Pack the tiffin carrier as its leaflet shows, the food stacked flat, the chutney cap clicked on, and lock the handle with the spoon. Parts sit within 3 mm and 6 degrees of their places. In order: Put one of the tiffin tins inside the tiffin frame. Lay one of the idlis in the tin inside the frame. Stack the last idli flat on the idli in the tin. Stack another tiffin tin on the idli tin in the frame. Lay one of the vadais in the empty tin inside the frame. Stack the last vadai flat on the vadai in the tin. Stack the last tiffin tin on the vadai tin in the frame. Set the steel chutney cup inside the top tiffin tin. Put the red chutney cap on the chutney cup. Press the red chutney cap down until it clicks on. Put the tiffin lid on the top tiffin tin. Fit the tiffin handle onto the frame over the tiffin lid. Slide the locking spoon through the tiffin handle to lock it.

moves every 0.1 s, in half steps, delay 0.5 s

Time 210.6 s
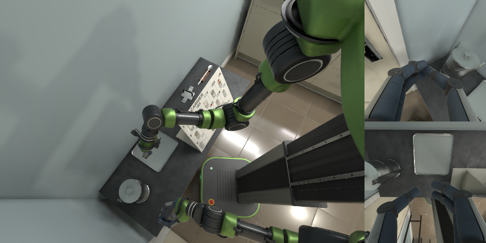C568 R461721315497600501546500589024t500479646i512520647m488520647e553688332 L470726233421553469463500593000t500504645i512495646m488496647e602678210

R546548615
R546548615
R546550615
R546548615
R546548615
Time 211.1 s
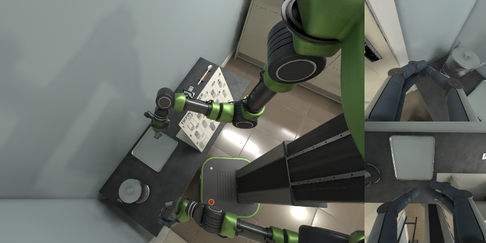C568 R469731337497600501546501589024t500479646i512520647m488520647e563689334 L471726233421553469463500593000t500504645i512495646m488496647e602678210

R546548615
R546548615
R546548615
R544548617
R546548615
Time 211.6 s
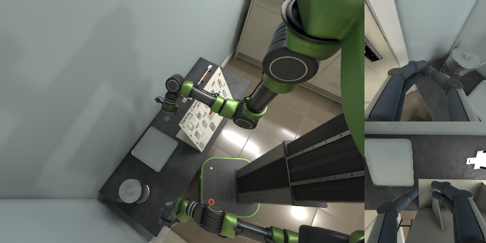C568 R479742362497600501546501589024t500479646i512520647m488520647e564689334 L471726233421553469463500593000t500504645i512495646m488496647e602678210

R546548615
R544546614
R544546611
R541542604
R536536589
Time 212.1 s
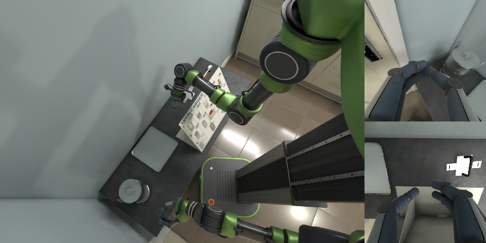C568 R490754390497600501546501589024t500479646i512520647m488520647e558688341 L471726233421553469463500593000t500504645i512495646m488496647e602678210

R529528574
R523520552
R515512535
R509506516
hold
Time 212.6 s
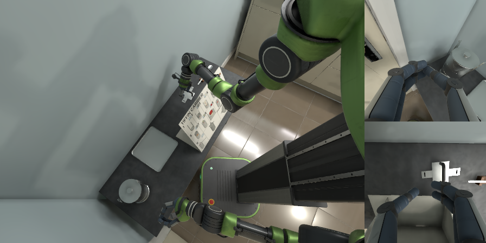C568 R497763411497600501546501589024t500479646i512520647m488520647e552685355 L471726233421553469463500593000t500504645i512495646m488496647e602678210

hold
hold
hold
hold
hold
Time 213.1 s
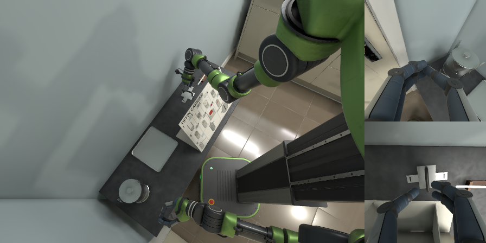C568 R501766419497600501546500589024t500479646i512520647m488520647e550683362 L471726233421553469463500593000t500504645i512495646m488496647e602678210

R499498496
hold
hold
hold
R503498497
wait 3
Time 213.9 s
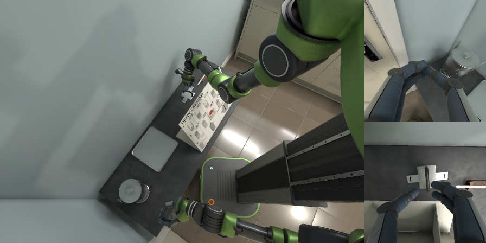C568 R500766418497600502546500589024t500479646i512520647m488520647e550683362 L471726233421553469463500593000t500504645i512495646m488496647e602678210

hold
R503516503
R505536506
R505552509
R504558504
R503548503
R501534499
R501516499
hold
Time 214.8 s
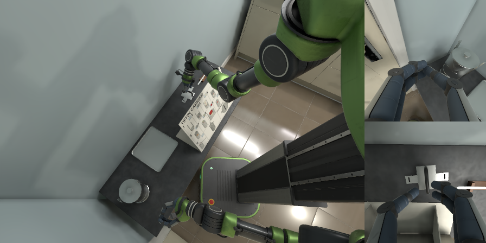C568 R501772420497600501546500589024t500479646i512520647m488520647e549682364 L471726233421553469463500593000t500504645i512495646m488496647e602678210

R503500497
hold
hold
hold
hold
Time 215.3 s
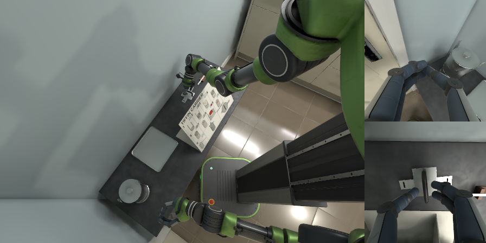C568 R501778420497600501546500589024t500479646i512520647m488520647e547680369 L470726234421553469463500593000t500504645i512495646m488496647e602678210

hold
Rt500503500i500497500m500497500
Rt500505500i500494500m500494500
Rt500505500
Rt500505500i500494500m500494500
Rt500505500i500494500m500494500
Rt500505500i500494500m500494500
Rt500505500i500494500m500494500
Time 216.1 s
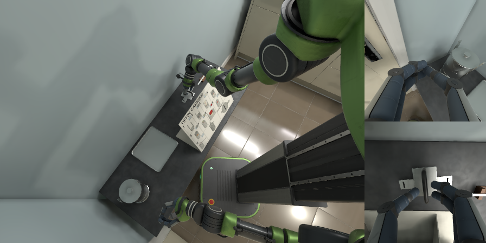C568 R501778420497600502546500589020t500481646i512518647m488518647e547680369 L471726233421553469463500593000t500504645i512495646m488496647e602678210

Rt500502499i500498499m500498499
Rt500505498i500496498m500496498
Rt500509496i500493497m500494497
Rt500511495i500492496m500492496
hold
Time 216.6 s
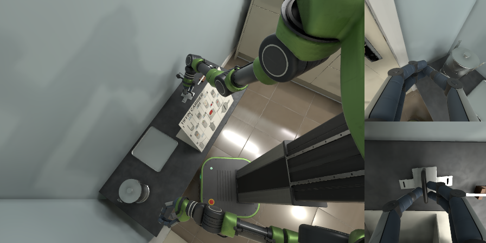C568 R501778420497600502546500589007t500487646i512511647m488511647e547680369 L471726233421553469463500593000t500504645i512495646m488496647e602678210

Ri500491497m500492497
hold
Ri500491497
hold
hold
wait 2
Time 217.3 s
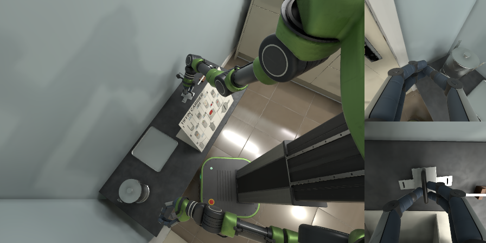C568 R501778420497600501546500589005t500488645i512510647m488511647e547680369 L470726233421553469463500593000t500504645i512495646m488496647e602678210

R501494499
R501478499
R502456496
R498428483501500499500
R493410466503500497500
R485420430506500492500
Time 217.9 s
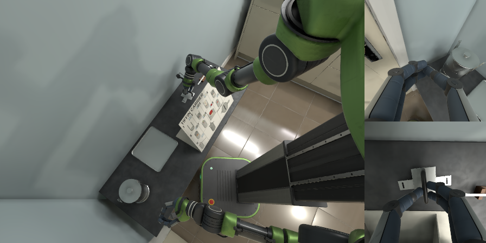C568 R501778420497600502546500589005t500488645i512510647m488511647e547680368 L470726233421553469463500593000t500504645i512495646m488496647e602678210

R476440400509502489500
R464454381512504486500
R455452382513506488500
R446444387515506489500
R443438393513506491500
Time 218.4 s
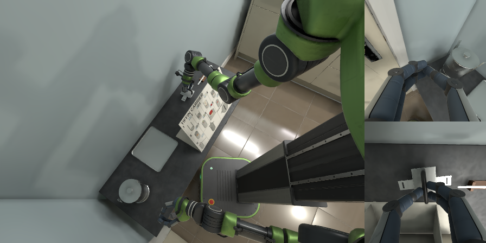C568 R499763413500600504546497589005t500488645i512510647m488511647e551684358 L471726234421553469463500593000t500504645i512495646m488496647e602678210

R441436397512508495500
R442434398509508498500
R444432397508508500500
R445432396507508502500
R450432394504510504500
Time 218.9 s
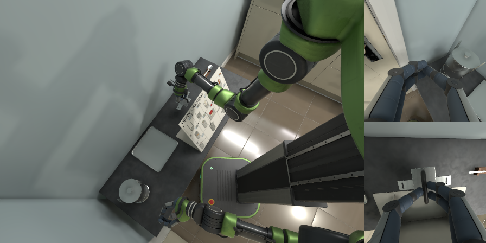C568 R490753391509599514549484586005t500488645i512510647m488511647e557688341 L470726233421553469463500593000t500504645i512495646m488496647e602678210

R451432393503510506500
R454432393501508507500
R457432390498508507500
R460434391497508508500
R463436388494508508500
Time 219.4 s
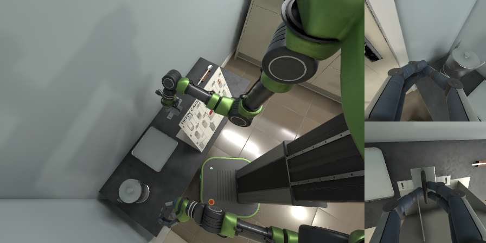C568 R478739369510597520554478581005t500488645i512510647m488511647e559689336 L470726233421553469463500593000t500504645i512495646m488496647e602678210

R466438388494508508500
R467438387491508508500
R468436385490506509500
R468436385490506509500t500509497i500490496m500491496
R467438387488506508500
